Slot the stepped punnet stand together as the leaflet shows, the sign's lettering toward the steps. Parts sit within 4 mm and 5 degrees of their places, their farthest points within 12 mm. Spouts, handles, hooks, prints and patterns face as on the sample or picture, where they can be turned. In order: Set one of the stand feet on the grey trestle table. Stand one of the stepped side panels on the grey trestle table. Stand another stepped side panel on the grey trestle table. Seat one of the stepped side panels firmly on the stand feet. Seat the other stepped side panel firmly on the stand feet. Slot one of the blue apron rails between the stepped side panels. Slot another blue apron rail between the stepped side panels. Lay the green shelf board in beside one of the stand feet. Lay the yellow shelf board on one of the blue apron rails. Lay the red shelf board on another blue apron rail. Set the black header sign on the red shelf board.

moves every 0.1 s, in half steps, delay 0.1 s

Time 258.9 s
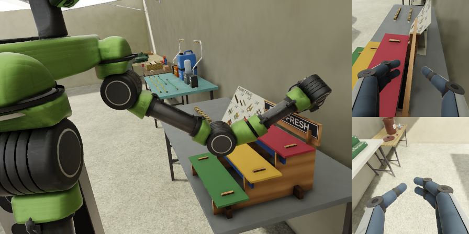C520 R469604226533557425409499459014t500484646i512515647m488515647e434635320 L609595486476564573596505527050t500534646i512467647m488467647e527595445

L504418472t500502500
L500410485
L499412496
L498426501
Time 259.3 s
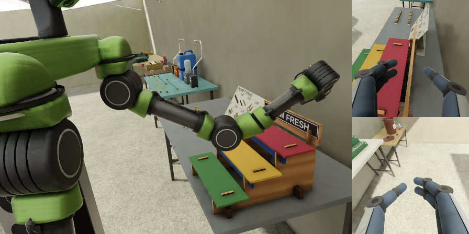C520 R469604226533557425409499459014t500484646i512515647m488515647e434635320 L610582482476564573596505527054t500536646i512465647m488465647e531588442

L499444502
hold
L499484502
hold
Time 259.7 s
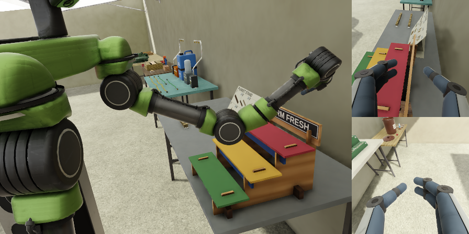C520 R469604226533557425409499459014t500484646i512515647m488515647e434635320 L610575482476564573596505527055t500536646i512465647m488465647e533584442

hold
hold
hold
hold
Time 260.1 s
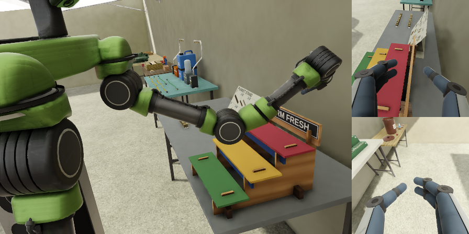C520 R469604226533557425409499459014t500484646i512515647m488515647e434635320 L610575482476564573596505527055t500536646i512465647m488465647e533584442

hold
hold
hold
hold
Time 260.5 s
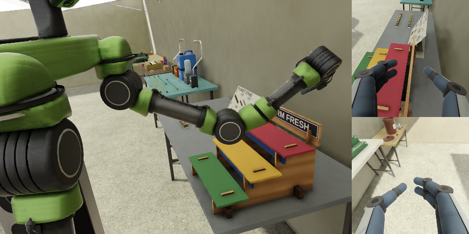C520 R469604226533557425409499459014t500484646i512515647m488515647e434635320 L610575482476564573596505527055t500536646i512465647m488465647e533584442

done
